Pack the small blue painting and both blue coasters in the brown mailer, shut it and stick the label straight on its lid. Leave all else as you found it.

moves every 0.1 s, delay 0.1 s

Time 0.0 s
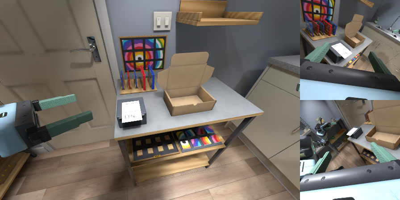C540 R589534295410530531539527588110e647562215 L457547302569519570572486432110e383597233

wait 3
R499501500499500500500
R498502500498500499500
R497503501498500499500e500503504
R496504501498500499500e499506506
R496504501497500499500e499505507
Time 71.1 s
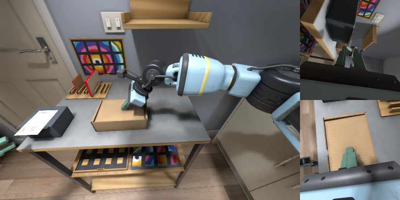C540 R473583337439579509495485599000e578537305 L389581296562500578500400500020e359543186

hold
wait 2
L501501501
L503501506
L506501512
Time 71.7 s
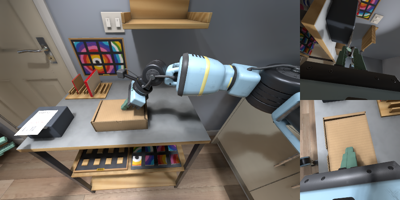C540 R473583337439579509495485599000e578537305 L389581296562500579500400500020e359543186

L507500515
L507500515
L507500514
L506500512
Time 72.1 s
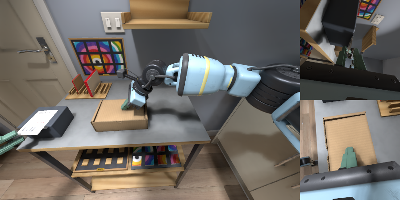C540 R473583337439579509495485599000e578537305 L393581303562500578500400500020e358545191

L503500508
hold
hold
L500501500500500500480
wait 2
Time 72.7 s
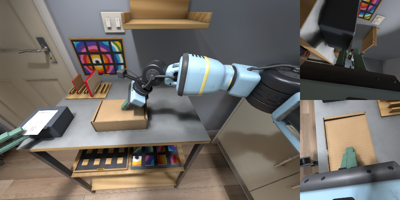C540 R473583337439579509495485599000e578537305 L393581305562500579501400500020e358546193

hold
hold
hold
hold
hold
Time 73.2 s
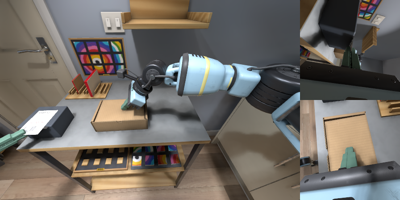C540 R473583337439579509495485599000e578537305 L393581305562500579501400500000e358546193

R500506499 L500498500
R501498499 L500488498
R503488500 L501478496
R511483506501500501500 L504473495
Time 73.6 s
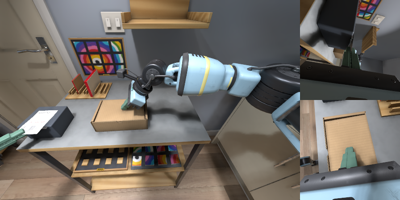C540 R474582336440580508495486599000e578536304 L394577304562500578500400500000e358544190

R519486512501500504500 L510474497
R525492515501500505500 L526483505499500500500
R526495516501500505500 L541492513498500499500
R522496515501500505500 L549497517498501499500
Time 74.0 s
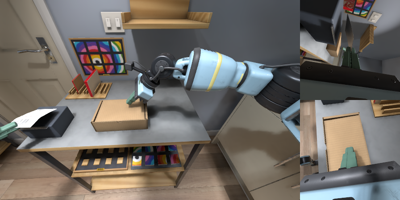C540 R482576341436576509495484599000e587538302 L401568305562501579500400501000e358544190

R518498512501500504500 L549498517498500500500
R511498507 L547498517
L544498515498500500500
L533499511
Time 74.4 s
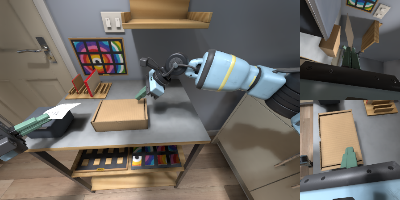C540 R489575345433573510496483598000e591540301 L422567313562503578500400504000e357549203

L518499506
L509500503
L508500503
L508500503499500500500
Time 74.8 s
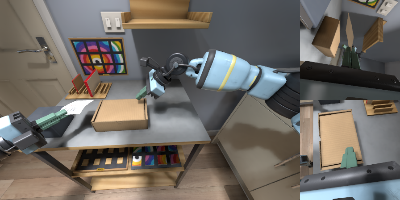C540 R489575345433573510496483598000e591540301 L430567315562504578500400505000e358551206

L508499503
L507499503e500506506
L507500503500499500500
L508500503e500503507
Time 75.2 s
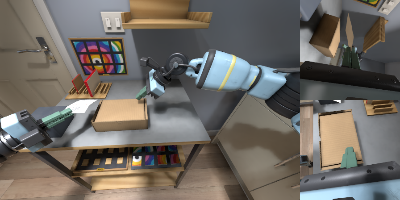C540 R489576345433573510496483598000e591540301 L434567317563504578500400506000e358556210

L509500502
L510498503500500500500
L509500504
L512501505499499500500
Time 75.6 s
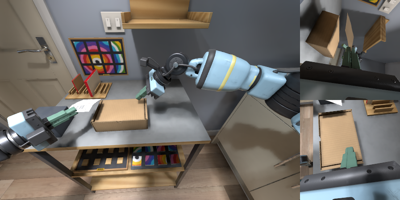C540 R489575345433573510496483598000e591540301 L438567317563504578499400506000e358554213

L518500507499499500500
L523499509498500501500
L524501509
L530500510499500500500
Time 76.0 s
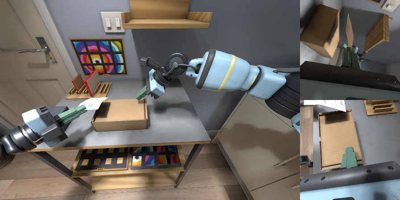C540 R489575345433573510496483598000e591540301 L446566321563506578500400508000e360549224

L540500513498500500500e516477548
L542499514e520472550
L533498512498499500500e520474540
L520500507e513484524
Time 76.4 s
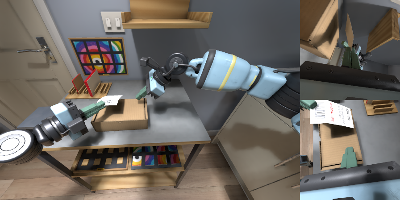C540 R489575345433573510496483598000e591540301 L462566326563507577500400509000e368539243

L508500503
hold
hold
hold
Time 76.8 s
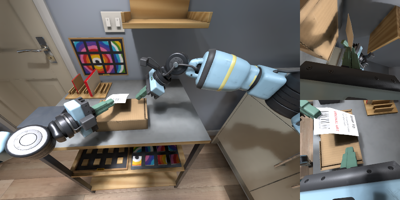C540 R489575345433573510496483598000e591540301 L466566327562508578499401511000e369537246

Re500501500 L501506499495500500500e502490502
Re501498499 L501512498490500500500e505482503
L502515497487500500500e505481504
R498500500 L502516496486500500500e507481505
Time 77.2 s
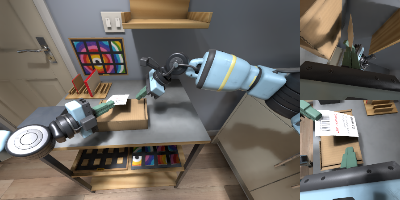C540 R489575345433573510496483598000e591540301 L466569327562515577499402520000e371532247

R486502501 L501515496487500499500e508480505
R474504502 L500514497488500499500e507482504
R466505503 L500513497489500500500e505488503
R466505504 L500510497491500500500e505491503
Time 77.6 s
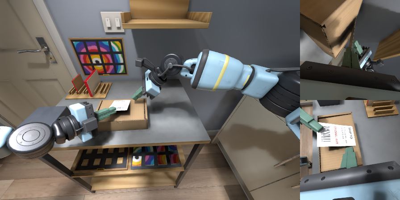C540 R481576346433573510496483598000e583540304 L467575325563528573498408538000e374525249

R475508502 L500505498495500500500
R485510501
R494512501
R498512500 L501500500500500500518
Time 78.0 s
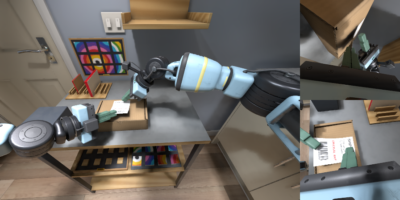C540 R471580347433573510496483598000e575542305 L467578325562533571498410544000e374524249

R500508500 L500498500
L500497500
L499497500
L499499499
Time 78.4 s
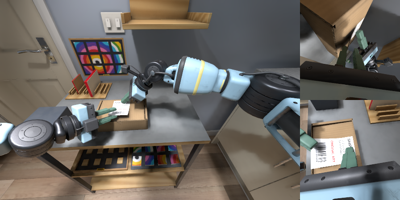C540 R471582347433573511496482598000e576543305 L467577325562533571498410544018e374523249

L498498492502500500500
L496496486505500500532
L492493484507500500500
L488491485508500501500
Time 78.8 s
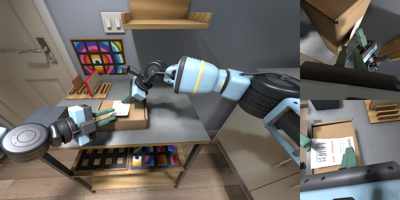C540 R471582347432573511496482598000e576543305 L465575321562530572498408539035e371525245

L479484489511500501500
R500503500 L471478493515500500500
R500497499 L467474495517500500500
R501491496 L468474495516500500500
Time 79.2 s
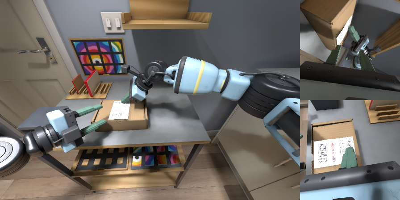C540 R471582347433573510496482598000e576542305 L455568316562516577499402522050e362533229

R502491482 L474478496514500500500
R503498470 L481484497510500500500
R502508477 L490492498505500500500
R501512491 L497497500
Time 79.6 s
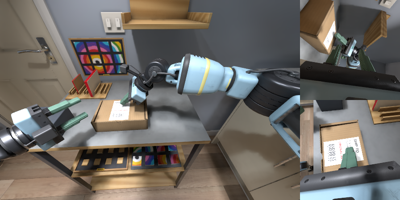C540 R472580340433573510496482598000e579540304 L446560315562504579499400505050e359539218

R500503497 L500500501
R500491495
R501492481e507489498
R503499469e511489497
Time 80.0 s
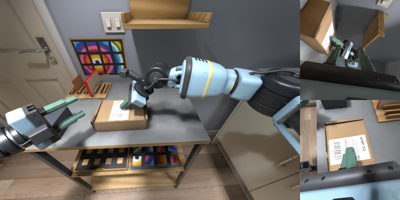C540 R472580336433573510496483598000e581538304 L445559314562503579499400504050e359540217

R502508476e508496498
R501510490
R500498498
R503481500500499500540
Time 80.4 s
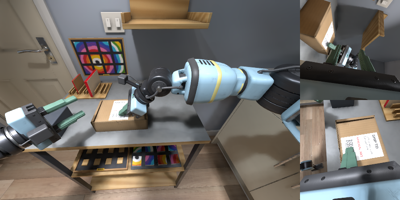C540 R472582328433573511496482598000e583537303 L445559314562502579499400504050e359540217

R514473498500499500540
R527475497500500500540
R536478496500500500537
R541481496
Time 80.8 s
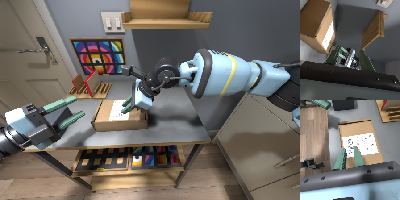C540 R478573327433573510496482598027e589534301 L445559314562502579499400504050e359540217

R542483495e537495483
R540484495e535495482
R533487496e529498484
R524490498e520499488
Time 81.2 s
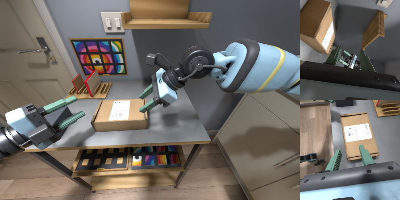C540 R498565325432573510496482598050e608532293 L445559314562502579499400504050e358540217

R512495499
hold
R500500500
R500500500
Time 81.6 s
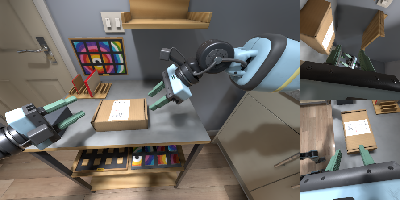C540 R503562324432573510496483598050e611531291 L445559314562503579499400504050e359540217

hold
hold
hold
hold
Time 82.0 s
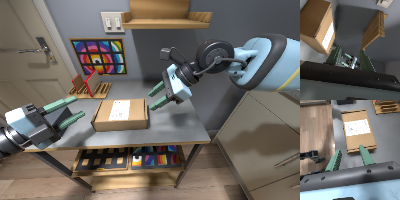C540 R503562324432573510496483598050e610531291 L445559314562503579499400504050e359540217

hold
hold
hold
hold
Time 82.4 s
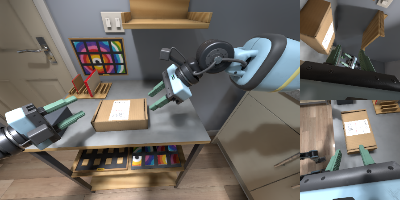C540 R503562324432573510496483598050e610531291 L445559314562503579499400504050e359540217

done
